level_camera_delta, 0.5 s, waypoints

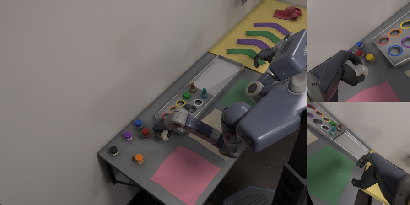R 469 1227 1377, 0 100 0, -79 0 62, 46, tips 15 16 124, 24 77 125, 7 77 125, -10 40 66, -22 39 59. L -85 1296 1020, 0 100 0, 78 0 -63, 31, tips 15 -23 124, 24 -69 125, 7 -70 125, -10 -43 56, -22 -42 51. Base. Camera 2207, -8 72 69, 99 11 0

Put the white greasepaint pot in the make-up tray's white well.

R500500500500500500501t500499500i500500500r500500500l500500499 L614503665500522500485t501486497i499508498m500507498r500500500l500500500 B500500500
